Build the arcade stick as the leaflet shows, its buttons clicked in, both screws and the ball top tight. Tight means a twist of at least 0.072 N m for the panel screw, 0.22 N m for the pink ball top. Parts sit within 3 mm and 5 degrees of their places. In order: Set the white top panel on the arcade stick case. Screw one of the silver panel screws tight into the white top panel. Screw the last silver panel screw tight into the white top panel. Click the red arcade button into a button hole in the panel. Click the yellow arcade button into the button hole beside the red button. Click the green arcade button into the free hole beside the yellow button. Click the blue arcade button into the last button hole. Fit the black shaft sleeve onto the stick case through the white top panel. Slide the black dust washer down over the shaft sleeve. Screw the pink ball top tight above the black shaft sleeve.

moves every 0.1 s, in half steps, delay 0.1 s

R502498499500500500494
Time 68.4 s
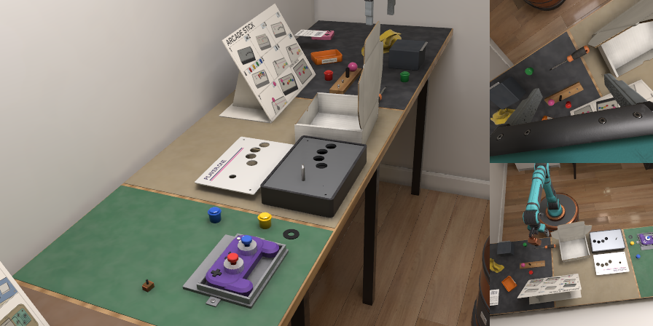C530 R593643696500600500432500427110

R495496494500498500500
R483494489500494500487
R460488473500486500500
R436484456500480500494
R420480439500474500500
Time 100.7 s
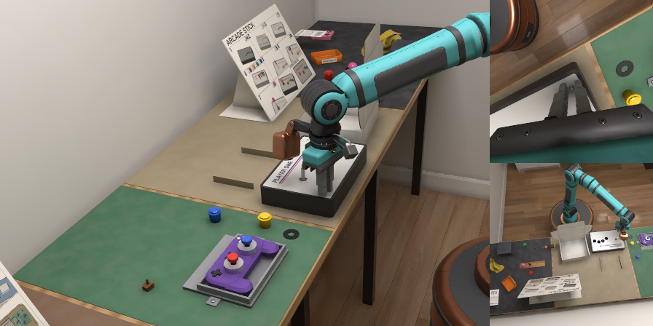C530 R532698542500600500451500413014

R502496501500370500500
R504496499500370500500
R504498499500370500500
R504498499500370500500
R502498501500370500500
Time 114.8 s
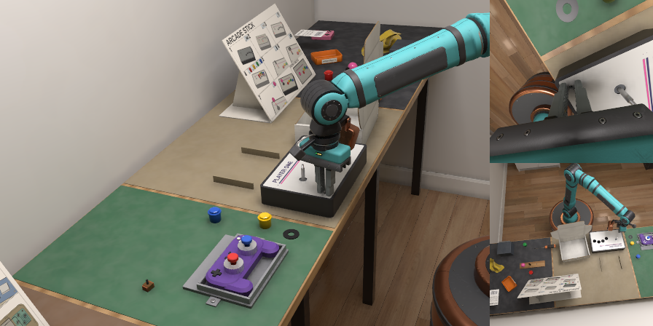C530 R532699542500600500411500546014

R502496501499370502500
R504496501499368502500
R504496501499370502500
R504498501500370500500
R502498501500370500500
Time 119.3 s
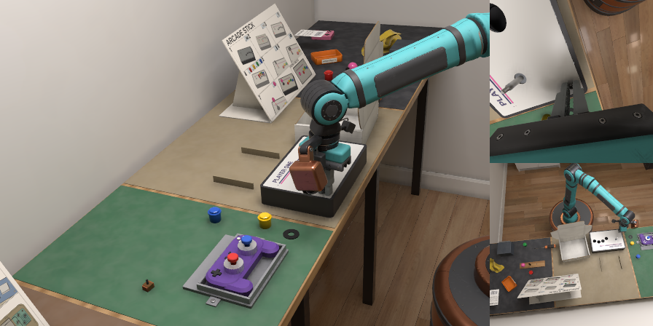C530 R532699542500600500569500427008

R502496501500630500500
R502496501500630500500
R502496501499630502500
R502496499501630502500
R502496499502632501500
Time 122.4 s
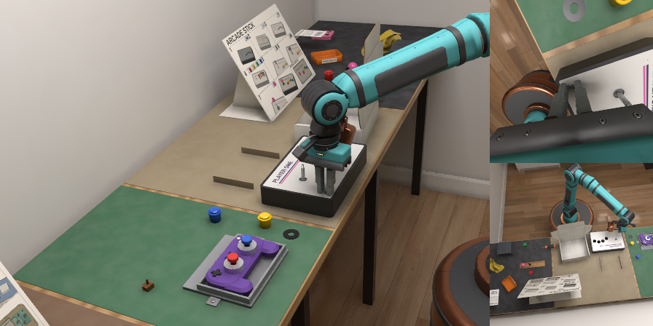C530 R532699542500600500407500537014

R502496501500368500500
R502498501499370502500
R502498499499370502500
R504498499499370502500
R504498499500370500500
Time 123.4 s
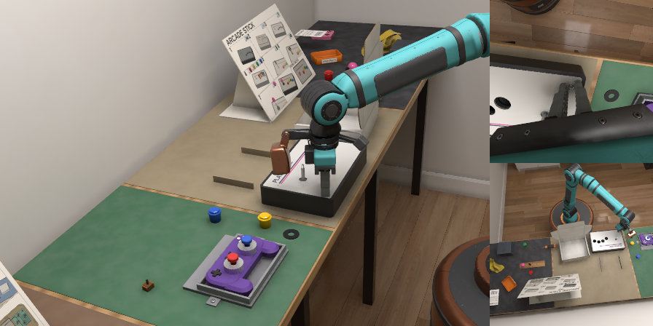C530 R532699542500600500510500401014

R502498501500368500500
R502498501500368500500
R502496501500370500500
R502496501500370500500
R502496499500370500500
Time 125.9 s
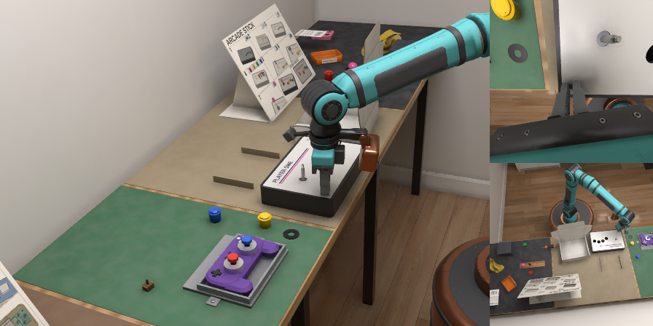C530 R532699542500600501541499591007

R502498499498632501500
R502498499498630501500
R502498499498630501500
R502498499499630502500
R502498499499632502500
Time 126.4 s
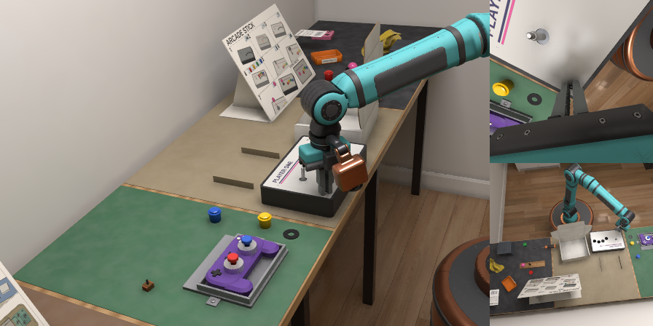C530 R532699542500600500599500512007

R502498499499632502500
R502498499499630502500
R502498499499630502500
R502498499499630502500
R502498499499632502500
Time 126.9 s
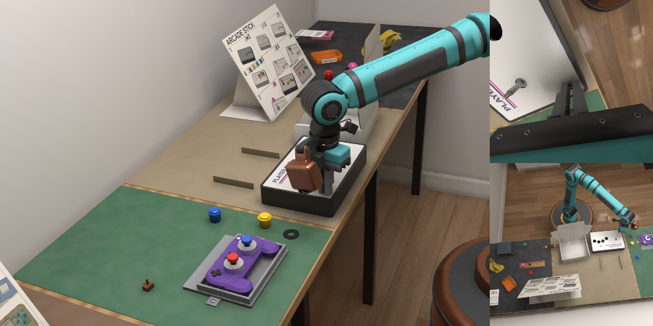C530 R532699542500600500561500421007

R502498499499630502500
R502498499500630500500
R502498499500630500500
R502498501500632500500
R502498501499632502500
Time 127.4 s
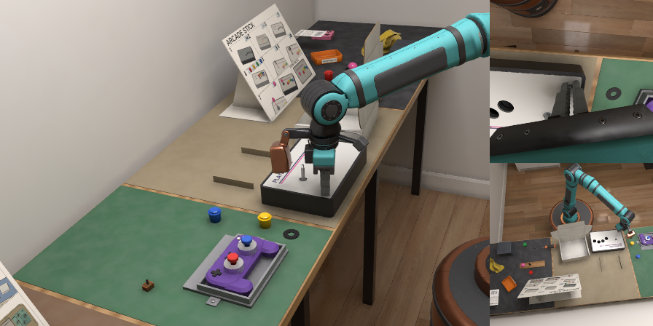C530 R532699542500600500464500407007

R502498501500630500500
R502498499500630500500
R502498499500630500500
R502498499502630501500
R502498501500630500500
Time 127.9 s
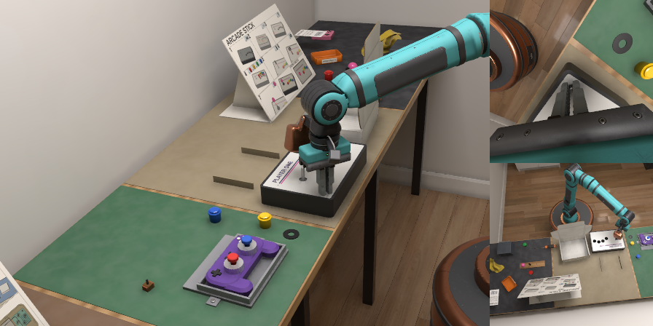C530 R532699542500600500401500483007

R502498501500630500500
R502498501500630500500
R502498501500630500500
R502498499500606500500
R502498499500564500500
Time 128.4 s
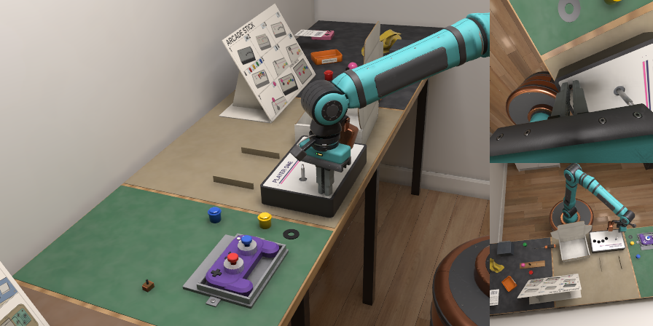C530 R532699542500600500434500575007

hold
hold
hold
R502498501498500499510
R502498501498500499507
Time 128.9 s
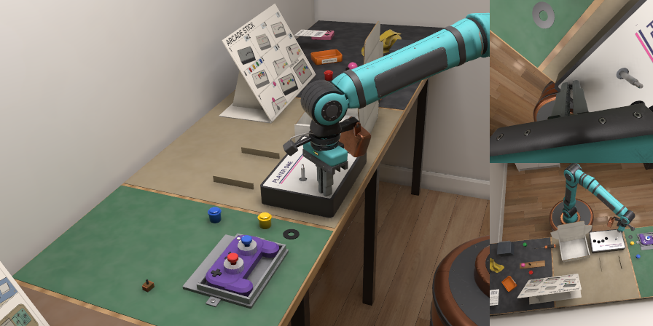C530 R532699542500600501449500586008

hold
hold
R504496499499492502500
R504496499499454502500
R504496501500410500500
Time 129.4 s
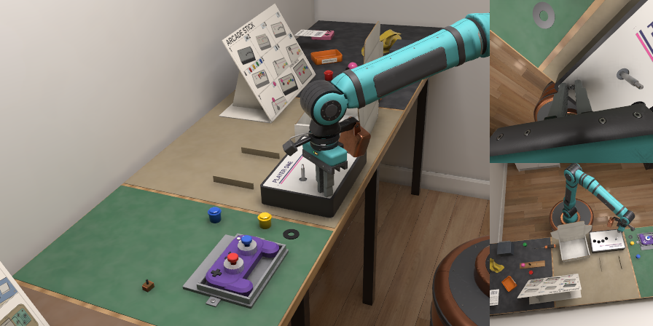C530 R532699542500600500446500584014

R502498501502378501500
R502498501502370501500
R502498499499370502500
R502496501500370500500
R502496501500370500500
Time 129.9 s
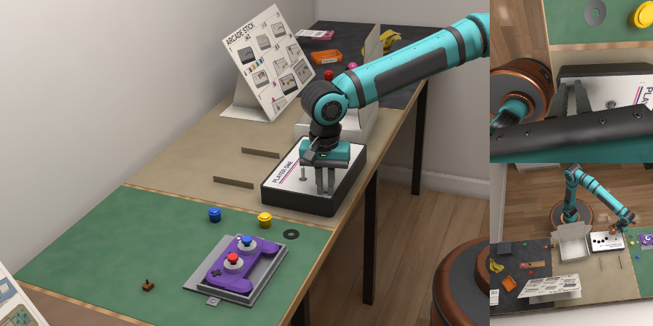C530 R532699542500600500400500507014

R502496501500368500500
R504498499499370502500
R504498499499370502500
R504498501499370502500
R502496501500368500500
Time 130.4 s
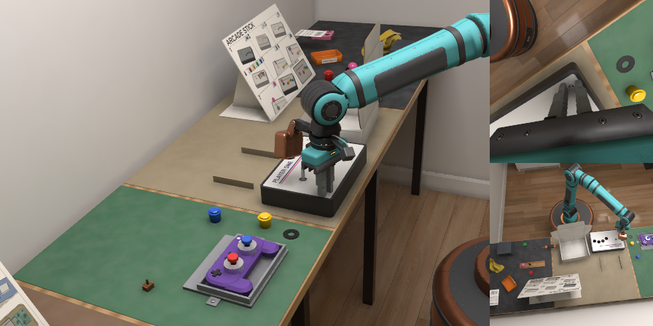C530 R532699542500600500442500418014

R502496501500370500500
R502496499500370500500
R502498501500370500500
R502498501500370500500
R502498501500370500500
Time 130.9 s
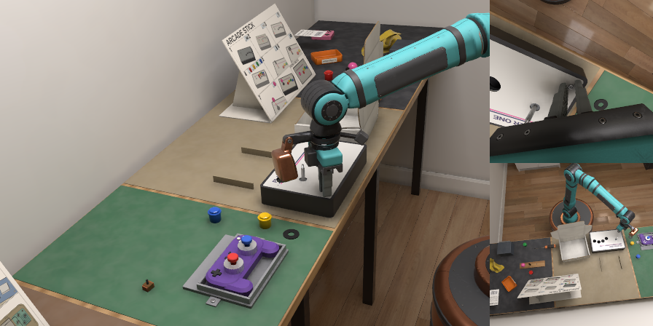C530 R532699542500600500540500409014

R504498501500370500500
R504496501498368499500
R502496501498368499500
R502496501500370500500
R502498499500370500500
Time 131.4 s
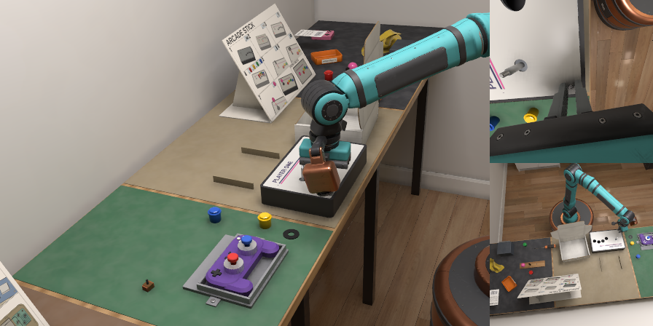C530 R532699542500600500599500488014

R502498499500370500500
R502498499500370500500
R502498501500370500500
R504496501500370500500
R502496501500370500500
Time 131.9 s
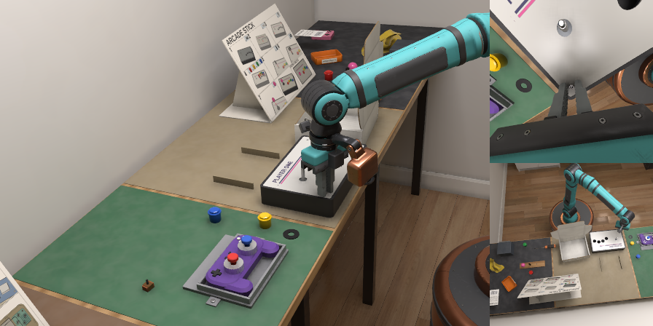C530 R532699542500600500562500578014

R502496501502376501500
R502498501502414501500
hold
hold
R502498499500500500486
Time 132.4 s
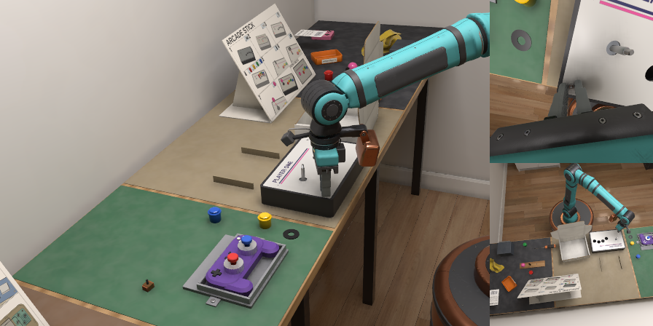C530 R532699542500600500498500600014

hold
hold
hold
R502496501500506500500
R502496501500542500500
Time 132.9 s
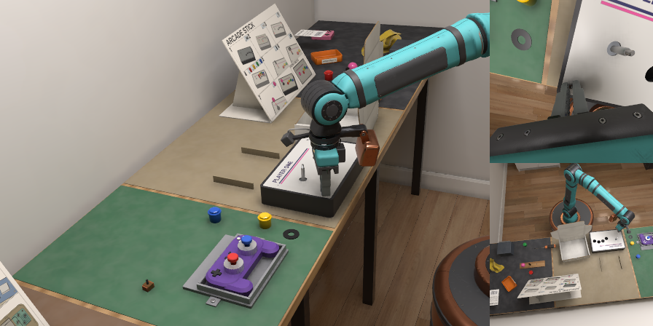C530 R532699542500600500499500600007

R502496501500582500500
R502496499500610500500
R502496499500616500500
R502496499499618502500
R502498499499618502500
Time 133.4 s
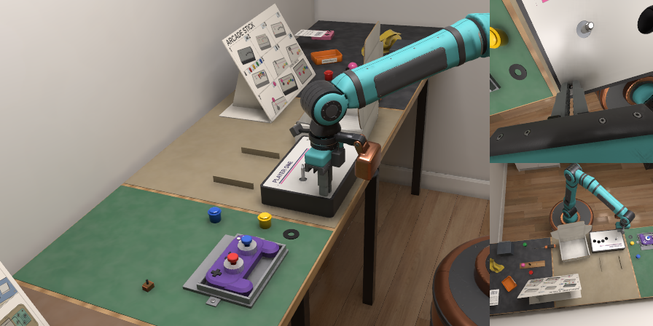C530 R532699542500600500569499573007

R502496501499618502500
R502496501499618502500
R502496501499618502500
R502496499499618502500
R502496499499618502500
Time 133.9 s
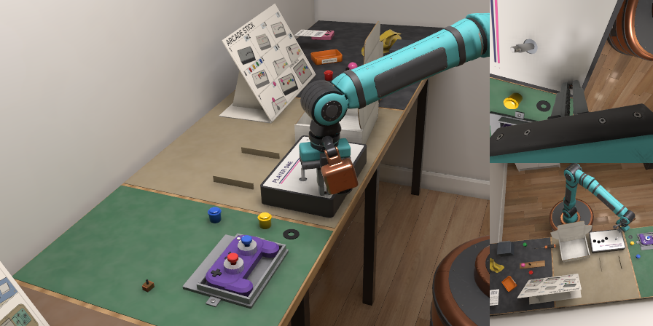C530 R532699542500600500599500488007

R502496499499618502500
R502496499499618502500
R502496501499618502500
R502496501499618502500
R502496501499618502500
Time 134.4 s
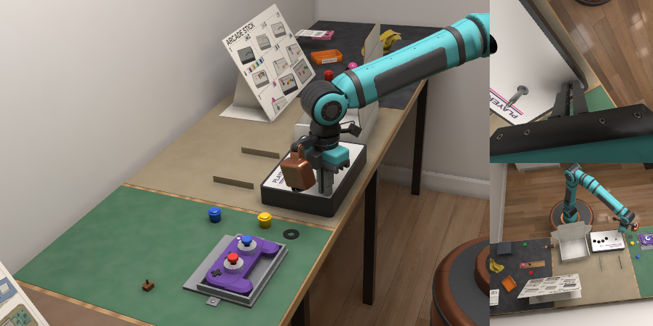C530 R532699542500600500550500413007

R502496499500620500500
R502496499500612500500
R502496499500578500500
hold
hold
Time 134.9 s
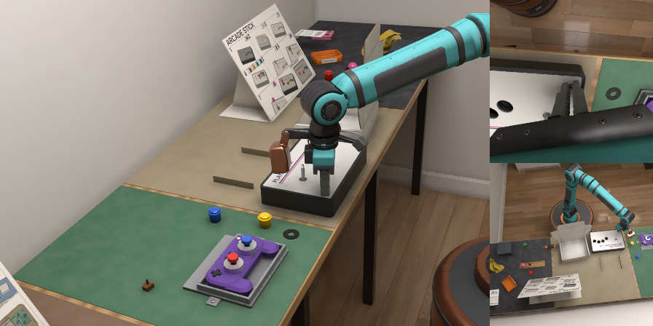C530 R532699542500600500481500402007

hold
R504496499500544500500
R504496499500588500500
R504496499500620500500
R502496499500618500500
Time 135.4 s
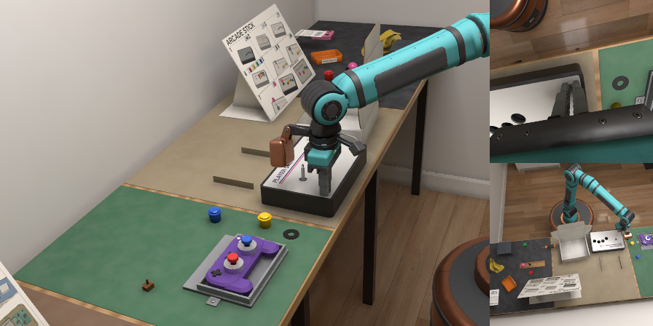C530 R532699542500600500442500419007

R502498501500582500500
R502498501500540500514
hold
hold
hold
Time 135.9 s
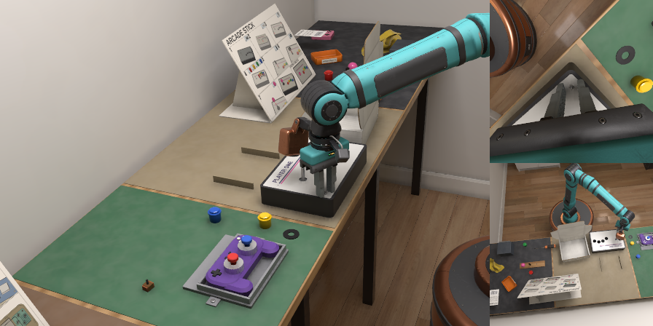C530 R532699542500600500417500445022

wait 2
R502480501
R503462505500498500500
R503434526498490499500
R501420552497482495500
R500418585495472494500
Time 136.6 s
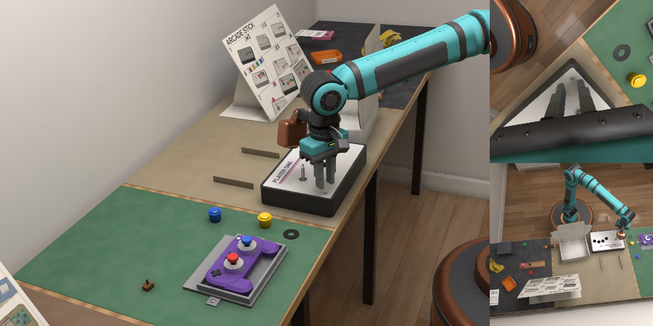C530 R532690546501600499420500441022

R498432604496464493500
R500446619494460492500
R499454623494460492500
R498460625493460494500
R498464627495462496500
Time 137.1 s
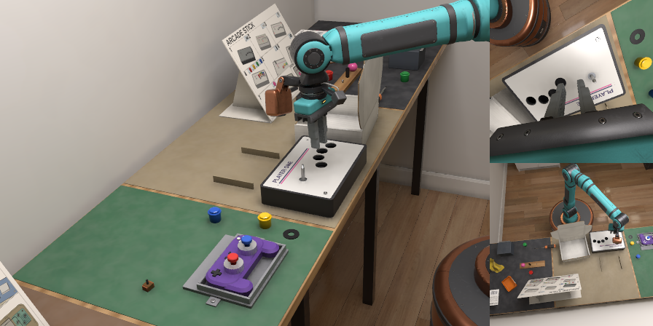C530 R531677572508600495441501420022

R500470627495462496500
R502474628495462496500
R504478628495462496500
R503478630494462498500
R505482631496464499500
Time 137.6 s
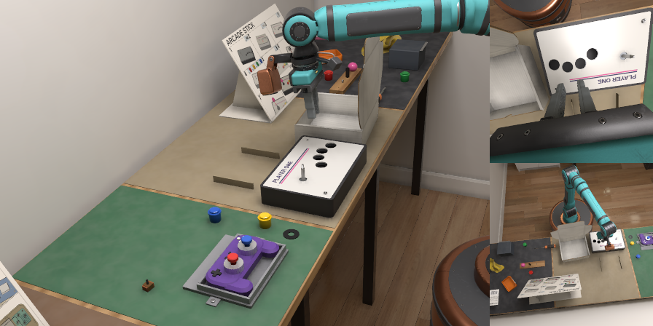C530 R531672601512599493467497406022

R507484631496464501500
R514486629496464501500
R516486630495464503500
R520488629495464503500
R524492628496464505500
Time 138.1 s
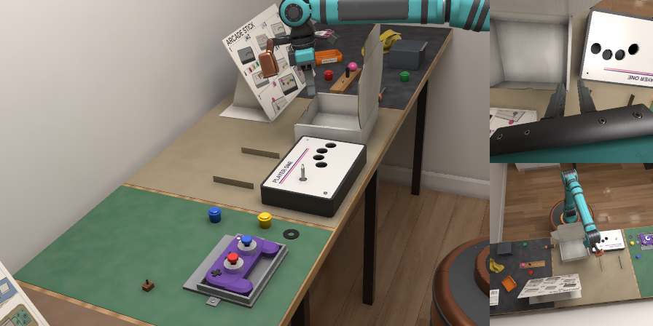C530 R534669631513599492495492400022

R531494628496462505500
R535494627498462508500
R540494625498464508500
R545498624498464508500
R549500623498464508500
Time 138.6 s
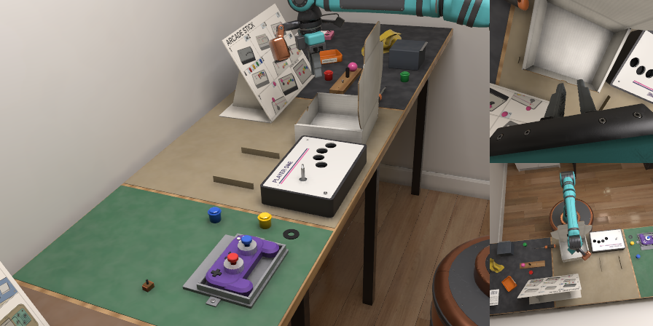C530 R542668659510599492524490403022

R551502624500462508503
R551504622500462508500
R555508618502462509500
R555514618502462509500
R555518618502462509500
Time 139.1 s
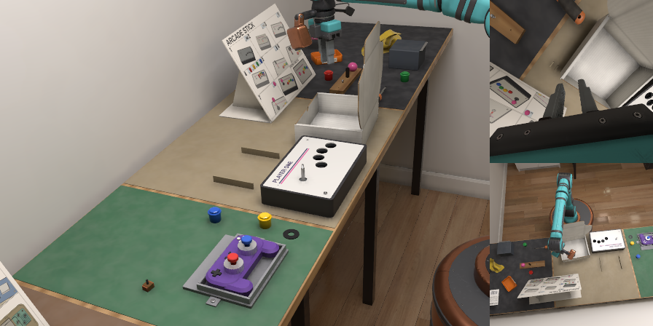C530 R553670687505600493552492415025

R551522617502460509500
R549528617504460507500
R545536616505460506500
R543544615505458506500
R537554613505458504500
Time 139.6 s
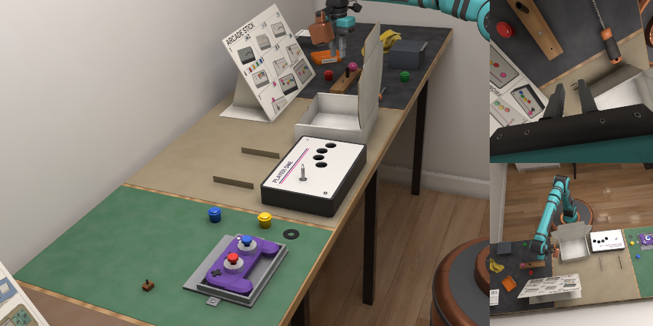C530 R564677714501600496576497436025

R532562610507460504500
R526574595508464502500
R520582579506468500500
R510574549504480499500
R505556525502490499500
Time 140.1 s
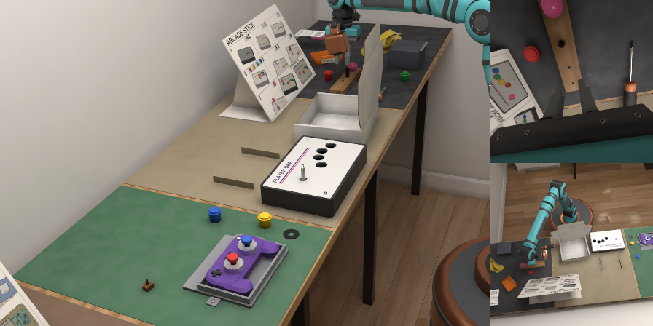C530 R570695735500600499591500459025

R501528504
hold
hold
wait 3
R499498496
R497498495
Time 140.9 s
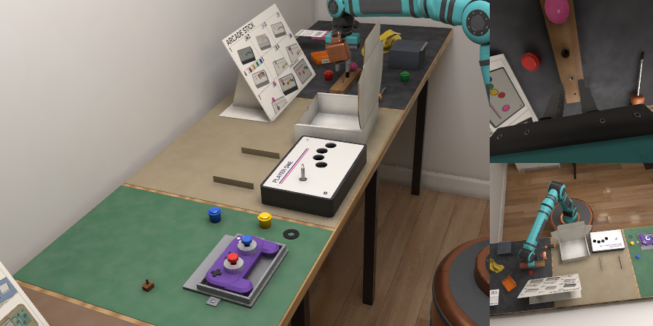C530 R570698735500600500591500459025

hold
hold
hold
R501508498
R502520499
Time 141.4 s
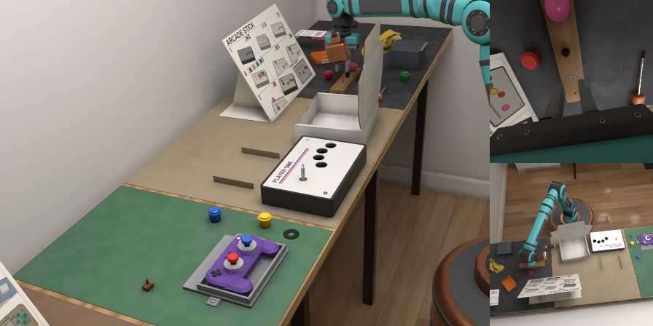C530 R570699735500600500591500459025

R502536499
R502544499
R502540499
R501528498
hold
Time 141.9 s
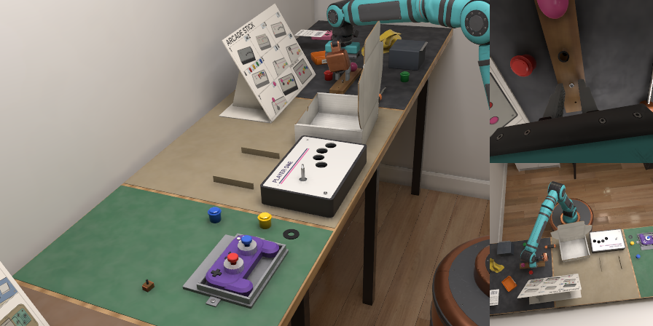C530 R570708735500600500591500459025

R501502496
hold
R501498498500500500475
hold
hold
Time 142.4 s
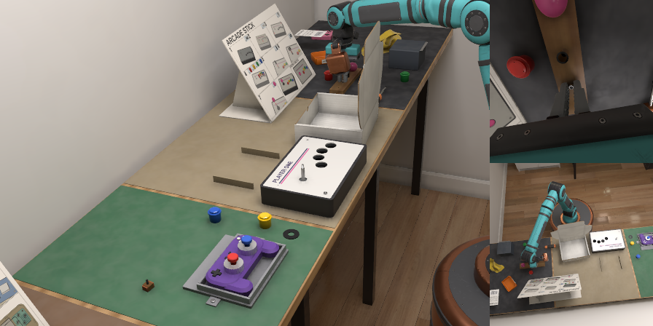C530 R570708735500600500591500459008

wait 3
R501492498
R501486498
R501480498
R501476496
R498464491
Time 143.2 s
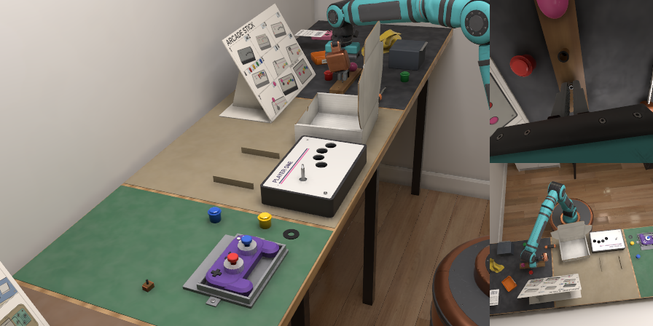C530 R570706735500600500591500459008

R495450482502496501500
R484430462502490501500
R476416441500484500500
R468406424500482500500
R466404419500480500500
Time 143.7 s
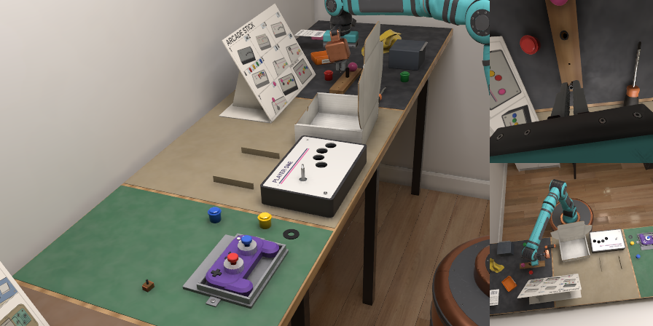C530 R566691726500600500594500467008

R466404419500480500500
R467402421500478500500
R468404424498480499500
R470408426498480499500
R476428441498486501500
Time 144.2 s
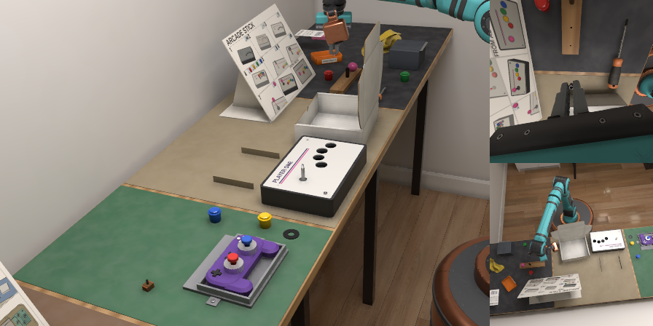C530 R558669709500600500598500483008

R483450459499490502500
R494474479
R498488491500498500500
hold
hold
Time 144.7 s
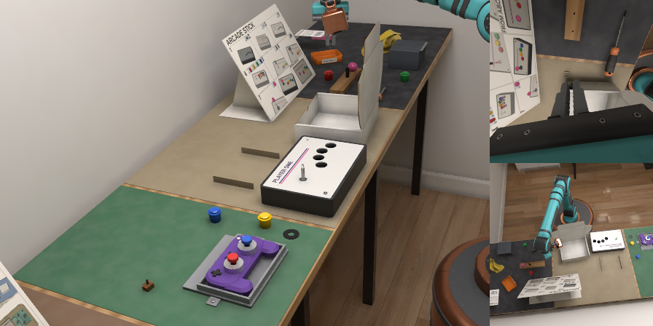C530 R556663704500600500599500487008

hold
hold
R502498499
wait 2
R502498499 B500504500
B498515500
B496531500
B495546500
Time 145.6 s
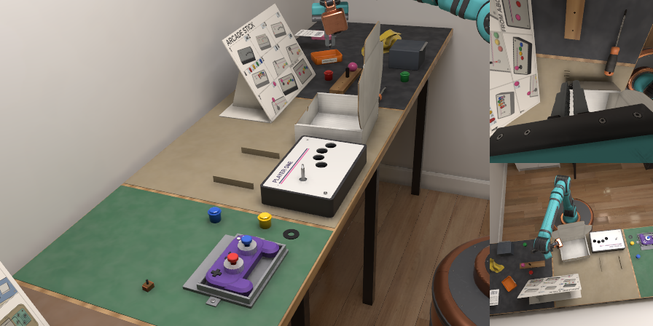C530 R554663701500600499599500487008

B494556501
B494559501
B494555501
B495545500
B496530500
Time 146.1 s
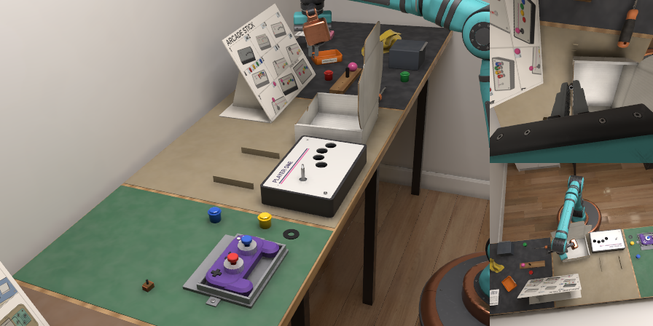C530 R537663678500600500599500487008

B498513500
hold
hold
hold
hold
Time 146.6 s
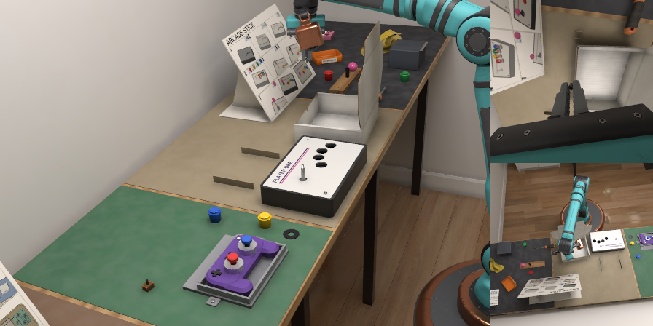C530 R534663674500600500599500487008

hold
hold
R499502483500496500500
R496506465500492500500
R489512432502484501500
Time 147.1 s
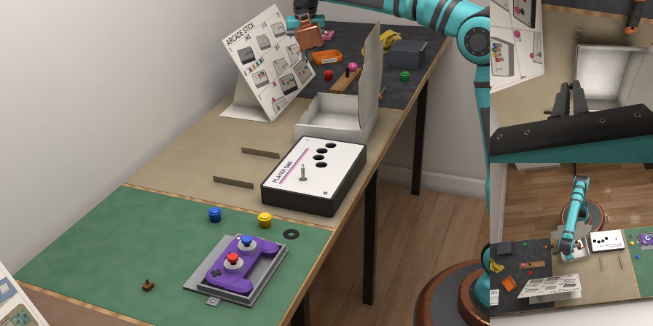C530 R534664672500600500599500489008

R484518406502480499500
R482522384502474499500
R480524377503472497500
R483524376503470497500
R483526376503470497500
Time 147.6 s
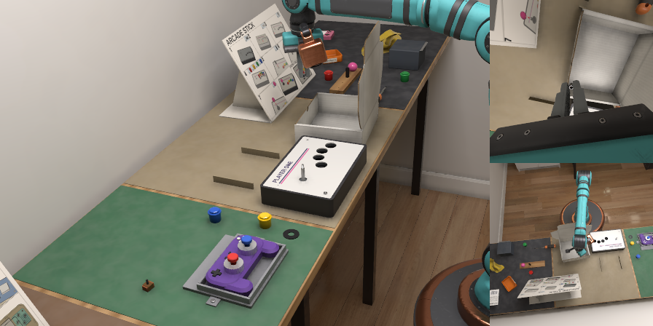C530 R529669648502600503600498509008

R486532377501468498500
R492540381499466498500
R498554387496466499500
R504566395495466503500
R507580412493470504500
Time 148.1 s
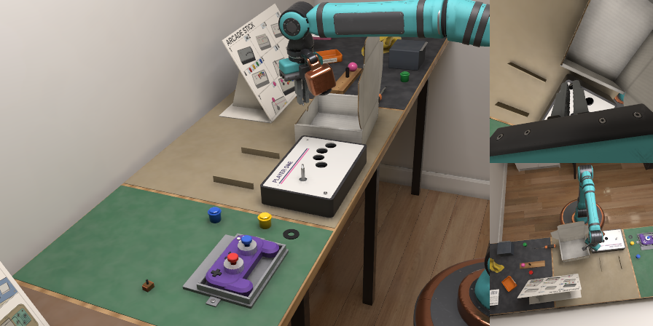C530 R527680621502600503594497534008

R509586434493476504500
R506576460495486503500
R505556483498494501500
R504528495
hold
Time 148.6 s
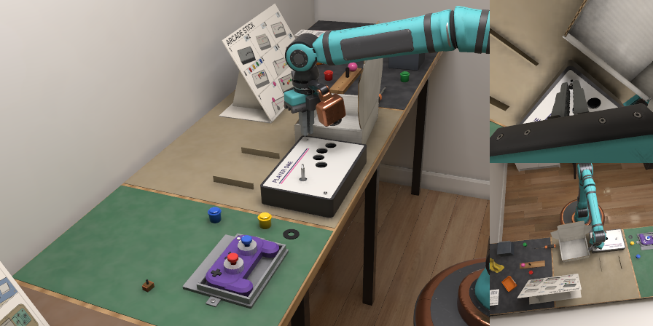C530 R528695612500600500590500545008

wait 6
R502498501
hold
hold
R504498501
R504502501
R504504501
R502506501
